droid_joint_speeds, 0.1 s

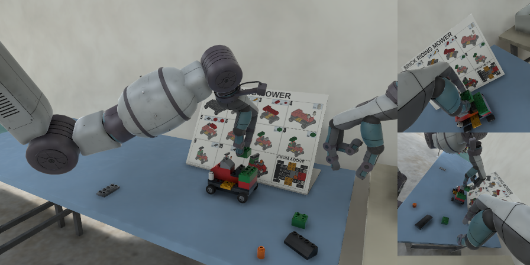R joints 62 75 -67 100 110 -53 -64, 567 -399 163, 0 0 -100, 27 96 0, 19, tips 21 31 153, 22 86 155, 9 54 93. L joints 41 4 -50 106 -8 -99 53, 602 -128 144, -1 1 -100, -100 -9 1, 13, tips 21 -34 153, 23 -80 155, 9 -55 79. Torso joints 535. Base. Camera -119 -468 447, 79 53 -31, 56 -83 -1

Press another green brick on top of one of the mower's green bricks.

[0.01, 0.00, 0.00, 0.00, -0.01, 0.00, 0.01, 0.84, 0.000, 0.000, 0.000, 0.000, 0.000, 0.000, 0.000, 0.000, 0.000, -0.02, -0.06, -0.06, -0.13, -0.06, 0.09, 0.06, 1.00, 0.000, 0.000, 0.000, 0.000, 0.000, 0.000, 0.000, 0.000, 0.000, 0.000, 0.000, 0.000, 0.00]
